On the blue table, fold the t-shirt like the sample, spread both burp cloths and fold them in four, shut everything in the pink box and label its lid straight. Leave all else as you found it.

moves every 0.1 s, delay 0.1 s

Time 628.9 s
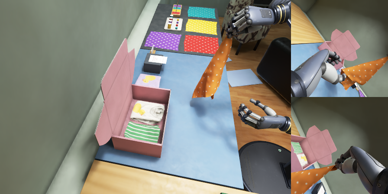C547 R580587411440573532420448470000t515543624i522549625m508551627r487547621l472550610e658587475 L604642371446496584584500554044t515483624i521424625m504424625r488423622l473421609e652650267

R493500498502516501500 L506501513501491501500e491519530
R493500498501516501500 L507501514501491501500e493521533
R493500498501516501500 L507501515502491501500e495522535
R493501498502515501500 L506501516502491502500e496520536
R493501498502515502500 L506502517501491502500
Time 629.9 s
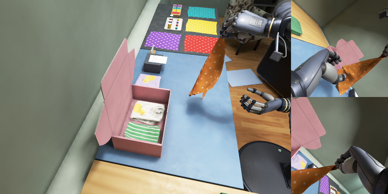C547 R573587411467569564418445517000t515543624i522549625m508551627r487547621l472550610e648580445 L610643388421489561561501579044t515483624i521424625m504424625r488423622l473421609e650672305

R494501498501515501500 L506501521502491501500e521517539
R495501498501515501500 L506501520502492501500e521514536
R497500498501509501500 L504501512501495501500e513508522
hold
hold
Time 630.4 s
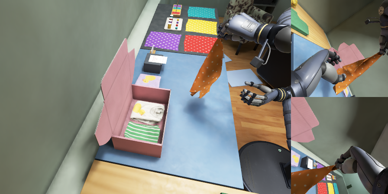C547 R571587410483568572426443536000t514543624i522549625m508551627r487547621l472550610e646581430 L612644397413486548549500587044t515483624i521424625m504424625r488423622l473421609e660680324

hold
hold
hold
hold
hold
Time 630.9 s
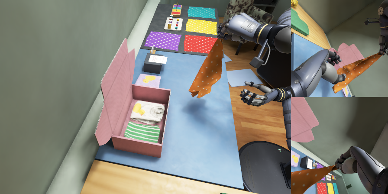C547 R571587410483567572426443536000t515543624i522549625m508551627r487547621l472550610e646581430 L612644397413486548549500587044t515483624i521424625m504424625r488423622l473421609e660680324

hold
hold
hold
hold
hold
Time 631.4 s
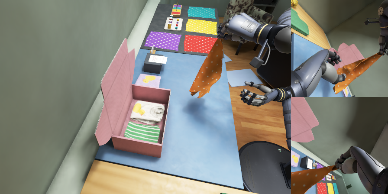C547 R571587410483567572426443536000t514543624i522549625m508551627r487547621l472550610e646581430 L612643397414486548549500587044t515483624i521424625m504424625r488423622l473421609e660680324

hold
hold
hold
hold
hold
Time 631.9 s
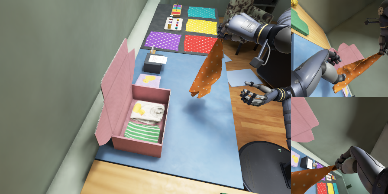C547 R571587410483567572426443536000t514543624i522549625m508551627r487547621l472550610e646581430 L612643397414486548549500587044t515483624i521424625m504424625r488423622l473421609e660680324

hold
hold
hold
hold
hold
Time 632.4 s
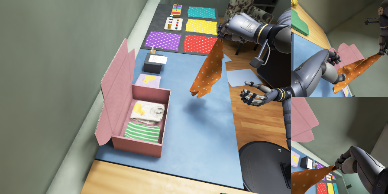C547 R571587410483567572426443536000t514543624i522549625m508551627r487547621l472550610e646581430 L612643397414486548549500587044t515483624i521424625m504424625r488423622l473421609e660680324

hold
hold
hold
hold
hold
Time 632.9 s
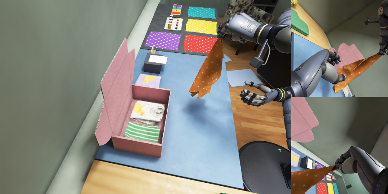C547 R571587410483567572426443536000t514543624i522549625m508551627r487547621l472550610e646581430 L612643397414486548549500587044t515483624i521424625m504424625r488423622l473421609e660680324

hold
hold
hold
hold
hold
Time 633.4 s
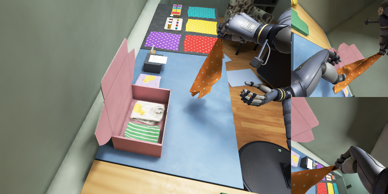C547 R571587410483567572426443536000t514543624i522549625m508551627r487547621l472550610e646581430 L612643397414486548549500587044t515483624i521424625m504424625r488423622l473421609e660680324

hold
hold
hold
hold
hold
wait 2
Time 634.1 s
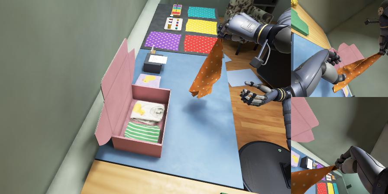C547 R571587410483567572426443536000t514543624i522549625m508551627r487547621l472550610e646581430 L612643397414486548549500587044t515483624i521424625m504424625r488423622l473421609e660680324

hold
hold
hold
hold
hold
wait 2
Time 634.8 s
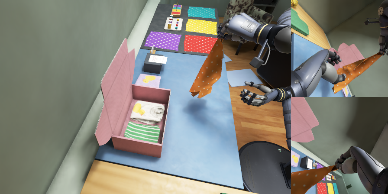C547 R571587410483567572426443536000t514543624i522549625m508551627r487547621l472550610e646581430 L612643397414486548549500587044t515483624i521424625m504424625r488423622l473421609e660680324

hold
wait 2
L497500510500496500500t500502500i500499500m500498500r500499500l500498500e507502516
L495500520500493501500e507500531
L493500524500492501500i500499500e497493534
L491499521500492501500e488486530
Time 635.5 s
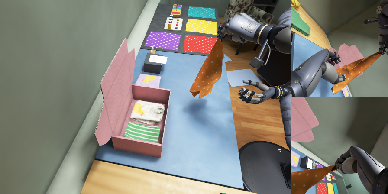C547 R571587410483567572426443536000t514543624i522549625m508551627r487547621l472550610e646581430 L611643401411485544544500590046t515484624i521423625m504423625r488422622l473420609e662680330

L489499517500492501500e485483527
L489499514501491501500e485482525
L487499511501491501500e485482522
L486499509500492501500e486482518
L484499507500493501500e489483516
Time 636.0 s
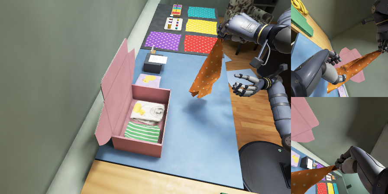C547 R571587410483567572426443536000t514543624i522549625m508551627r487547621l472550610e646581430 L605643409406483528529500596047t515484624i521423625m504422625r488422622l473419609e654672345

L482498505500493501500e493486516
L481498504500492501500e497489516
L482498505500493501500e498489516
L482498504500495501500e496488512
L482498501500496501500e493487508
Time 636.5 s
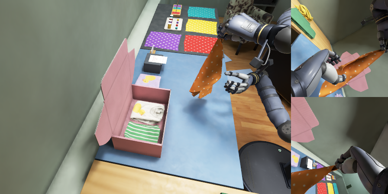C547 R571587410483567572426443536000t514543624i522549625m508551627r487547621l472550610e646581430 L595642412403480514515500599047t515484624i521423625m504422625r488422622l473419609e651664354

L482498498500497500500e490488504
R500500500 L482498496500498499500e489488501
L482498494500498500500e489489498
L483498493500498500500e490490498
L489499495e493494498
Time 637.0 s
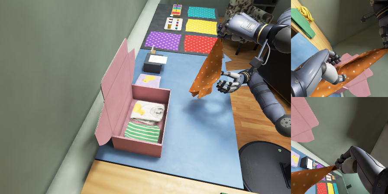C547 R571587410483567572426443536000t514543624i522549625m508551627r487547621l472550610e646581430 L585641410403479509509500600047t515484624i521423625m504422625r488422622l473419609e646657356

hold
hold
hold
hold
hold
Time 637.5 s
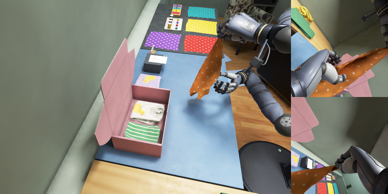C547 R571587410483567572426443536000t514543624i522549625m508551627r487547621l472550610e646581430 L582641409402479508508500600047t515484624i521423625m504422625r488422622l473419609e644656355

hold
hold
hold
hold
hold
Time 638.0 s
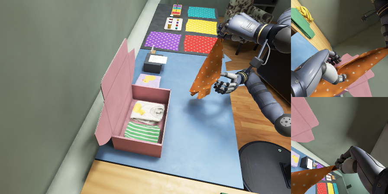C547 R571587410483567572426443536000t514543624i522549625m508551627r487547621l472550610e646581430 L582641409402479508508500600047t515484624i521423625m504422625r488422622l473419609e644656355

hold
hold
hold
hold
hold
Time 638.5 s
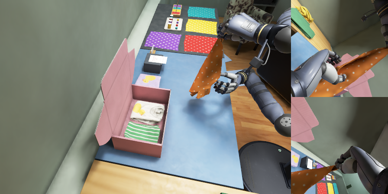C547 R571587410483567572426443536000t514543624i522549625m508551627r487547621l472550610e646581430 L582641409402479508508500600047t515484624i521423625m504422625r488422622l473419609e644656355

hold
hold
hold
hold
hold
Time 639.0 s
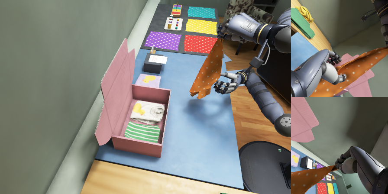C547 R571587410483567572426443536000t514543624i522549625m508551627r487547621l472550610e646581430 L582641409402479508508500600047t515484624i521423625m504422625r488422622l473419609e644656355

hold
Lt500495500i500505500m500505500r500505500l500504500
L499499500
L498499500t500495500i500505500m500505500r500505500l500504500
Lt500496500i500505500m500505500r500506500l500504500
L499500500t500496500i500504500m500505500r500506500l500504500
Lt500496500i500505500m500505500r500506500l500504500
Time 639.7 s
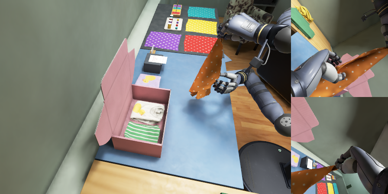C547 R571587410483567572426443536000t514543624i522549625m508551627r487547621l472550610e646581430 L582641409402479508508500600033t515478624i521430625m504430625r488430622l473425609e644656355

Lt500496500i500505500m500505500r500506500l500504500
Lt500496500i500505500m500505500r500506500l500504500
Lt500496500i500505500m500505500r500506500l500505500
Lt500495500i500505500m500505500r500506500l500505500
Lt500495500i500505500m500505500r500506500l500505500
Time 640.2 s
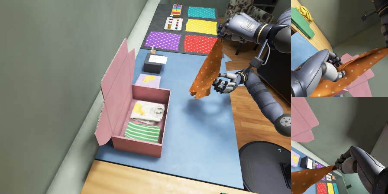C547 R571587410483567572426443536000t514543624i522549625m508551627r487547621l472550610e646581430 L581641409402479508508500600020t515472624i521437625m504437625r488439622l473432609e644656355

Lt500495500i500505500m500505500r500506500l500506500
Lt500495500i500505500m500505500r500506500l500506500
Lt500495500i500505500m500505500r500506500l500506500
Lt500495500i500505500m500505500r500506499l500506500
Lt499495500i500506500m500505500r500505499l500506500
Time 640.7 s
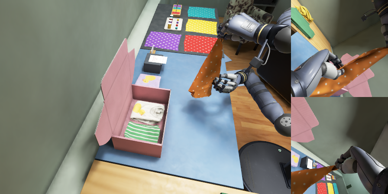C547 R571587410483567572426443536000t514543624i522549625m508551627r487547621l472550610e646581430 L581641409402479508508500600004t516465625i521445626m504445625r488449622l472441609e644656355

Lt499495500i500506500m500505500l500506500
Lt500494500i500506499m500505500l500506500
Lt500493499i500506498m500505499l500505500
Lt501482494i498511496m500506497
Lt503466485i497518492m501510494
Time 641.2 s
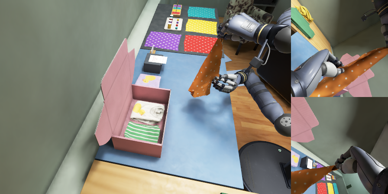C547 R571587410483567572426443536000t514543624i522549625m508551627r487547621l472550610e646581430 L581641409402479508508500600000t515464626i522449626m504449627r488453621l472450610e644656355

Lt506456476i497524488m501514492
hold
hold
hold
Li497526487
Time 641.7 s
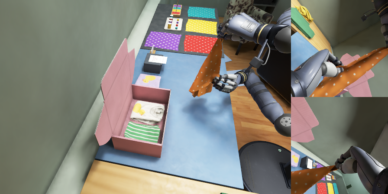C547 R571587410483567572426443536000t514543624i522549625m508551627r487547621l472550610e646581430 L581641409402479508508500600000t514460625i521448626m505450626r488453621l472451610e644656355

Lt506460477
hold
hold
hold
hold
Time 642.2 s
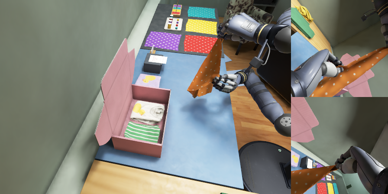C547 R571587410483567572426443536000t514543624i522549625m508551627r487547621l472550610e646581430 L581641409402479508508500600000t514459625i522447626m505450626r488453621l472451610e644656355

hold
hold
hold
hold
hold
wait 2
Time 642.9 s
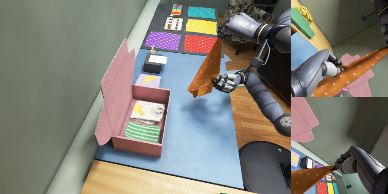C547 R571587410483567572426443536000t514543624i522549625m508551627r487547621l472550610e646581430 L581641409402479508508500600000t514459625i522447626m505450626r488453621l472451610e644656355

hold
R502499501499499500500 L504497496500505500500e492501486
R503499503498497500500 L507496491500511500500e485501470
R503498503498497500500 L508496488500514500500e485503464
R504499503498497500500 L507495489501514500500e489504466
R504499503498496500500 L507495490501514500500
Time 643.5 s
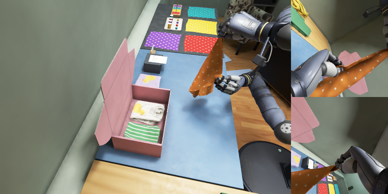C547 R572587411481569570425444535000t514543624i522549625m508551627r487547621l472550610e646580433 L584639407404480521521500598000t513459624i522447626m505450626r488453621l472451610e639656345

R504499504498496500500 L506495490500513500500
R504499504498497500500 L506496490500513501500
R504499503498497500500 L505496490500514501500
R503499503497496500500 L503496489500514500500
R504499503497496500500 L503496490500513500500e495495467
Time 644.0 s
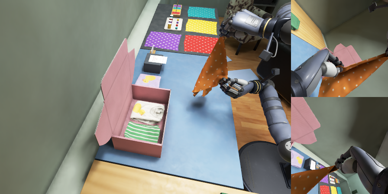C547 R574587413476571566423445532000t514543624i522549625m508551627r487547621l472550610e647580440 L587637402413479545546500589000t512457624i522448626m505449627r488453621l472451610e636658327

R504499503497496500500 L503496491501513501500t507463479e495493468
R505499503497496499500 L502496491501514501500
R505499503497497499500 L501496490500514501500
R505499503497497499500 L501496489500513501500
R505499503497496499500 L500496490501513501500
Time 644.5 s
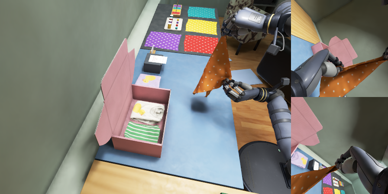C547 R576587414472575560420447529000t514543624i522549625m508551627r487547621l472550610e648581447 L589634398427478565567500574000t513456623i522449626m505448627r488453621l472451610e634655309

R505499503496496499500e504498511 L500496491501514500500
R505499503496497499500e505495511 L500496491501514500500
R505499503497496499500e505495511 L500496490501514501500
R505499503497496499500e506495512 L500496490500514501500
R506499503496496499500e506496512 L499496491500514501500
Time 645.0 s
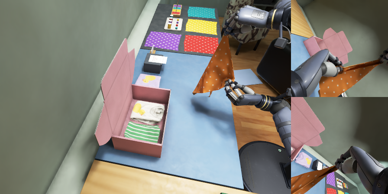C547 R578587415470579553417451526000t514543624i522549625m508551627r487547621l472550610e650580453 L590632393446476581583499555000t513455623i522449626m505448628r488453621l472451610e636650291

R506499503496496499500e505498511 L499495492499514500500
R505499503496496499500 L499496492498513500500
R505499503495496499500 L498495492497513500500
R505499503495496498500 L497495492497513500500
R505500503495496498500 L497495492497513500500
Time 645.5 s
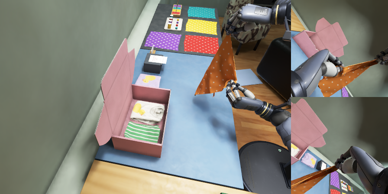C547 R581587416468584544414454524000t514543624i522549625m508551627r487547621l472550610e653579459 L590630389468478592595501532000t513454623i522449626m505447628r488453621l472451610e639641277

R505500503495496499500 L497495493496514500500
R505500504495496499500 L497494493496514500500
R505499503495496499500 L497494492496513499500
R505500503496496498500 L498494493496513499500
R506500503496496498500 L497493493496513500500
